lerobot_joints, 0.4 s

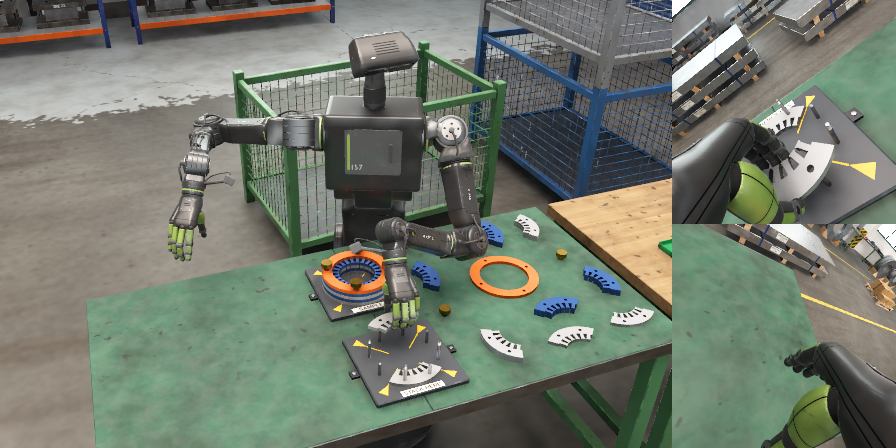R joints 112 114 -109 124 70 -62 24, 334 -484 168, 0 1 -100, 99 -17 0, 96, tips 15 -12 123, 21 106 124, 4 106 125, -13 107 122, -28 104 102. L joints 40 13 -47 104 4 -102 68, 517 65 89, 6 -8 -99, -93 -37 -3, 43, tips 15 -16 124, 20 -74 125, 4 -74 125, -13 -78 121, -27 -70 109. Torso joints 445. Base. Camera 1873 45 1217, -84 -7 -53, -8 100 -1
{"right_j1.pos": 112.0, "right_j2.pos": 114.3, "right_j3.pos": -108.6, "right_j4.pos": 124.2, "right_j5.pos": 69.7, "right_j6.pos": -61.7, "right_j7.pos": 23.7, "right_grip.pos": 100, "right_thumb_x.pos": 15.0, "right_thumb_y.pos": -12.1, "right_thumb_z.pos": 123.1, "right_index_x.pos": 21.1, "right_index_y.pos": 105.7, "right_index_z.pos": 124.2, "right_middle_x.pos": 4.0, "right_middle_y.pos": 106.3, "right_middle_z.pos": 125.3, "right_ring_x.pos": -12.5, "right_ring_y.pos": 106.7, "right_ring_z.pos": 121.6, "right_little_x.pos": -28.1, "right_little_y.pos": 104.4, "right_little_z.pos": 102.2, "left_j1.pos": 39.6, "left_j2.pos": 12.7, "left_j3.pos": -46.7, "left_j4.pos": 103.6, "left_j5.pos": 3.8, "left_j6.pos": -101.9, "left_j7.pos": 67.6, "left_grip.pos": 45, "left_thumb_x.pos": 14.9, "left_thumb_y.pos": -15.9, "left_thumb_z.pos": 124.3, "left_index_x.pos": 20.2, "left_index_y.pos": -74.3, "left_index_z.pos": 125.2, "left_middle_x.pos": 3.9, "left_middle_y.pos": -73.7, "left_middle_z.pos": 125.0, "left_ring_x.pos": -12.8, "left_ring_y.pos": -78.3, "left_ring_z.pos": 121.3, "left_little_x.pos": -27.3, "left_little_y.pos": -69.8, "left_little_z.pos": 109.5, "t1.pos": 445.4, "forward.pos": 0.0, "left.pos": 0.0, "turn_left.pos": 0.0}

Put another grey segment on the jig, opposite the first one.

{"right_j1.pos": 112.0, "right_j2.pos": 114.4, "right_j3.pos": -108.6, "right_j4.pos": 124.2, "right_j5.pos": 69.7, "right_j6.pos": -61.7, "right_j7.pos": 23.7, "right_grip.pos": 100, "right_thumb_x.pos": 14.9, "right_thumb_y.pos": -12.0, "right_thumb_z.pos": 123.1, "right_index_x.pos": 21.1, "right_index_y.pos": 105.6, "right_index_z.pos": 124.3, "right_middle_x.pos": 3.9, "right_middle_y.pos": 106.3, "right_middle_z.pos": 125.3, "right_ring_x.pos": -12.6, "right_ring_y.pos": 106.7, "right_ring_z.pos": 121.6, "right_little_x.pos": -28.2, "right_little_y.pos": 104.3, "right_little_z.pos": 102.2, "left_j1.pos": 39.0, "left_j2.pos": 12.6, "left_j3.pos": -46.7, "left_j4.pos": 102.8, "left_j5.pos": 3.7, "left_j6.pos": -100.8, "left_j7.pos": 67.8, "left_grip.pos": 29, "left_thumb_x.pos": 14.8, "left_thumb_y.pos": -39.0, "left_thumb_z.pos": 119.4, "left_index_x.pos": 20.1, "left_index_y.pos": -60.0, "left_index_z.pos": 122.2, "left_middle_x.pos": 4.2, "left_middle_y.pos": -66.6, "left_middle_z.pos": 122.9, "left_ring_x.pos": -12.6, "left_ring_y.pos": -75.3, "left_ring_z.pos": 120.8, "left_little_x.pos": -27.2, "left_little_y.pos": -69.7, "left_little_z.pos": 109.5, "t1.pos": 445.4, "forward.pos": 0.1, "left.pos": 0.0, "turn_left.pos": 0.0}
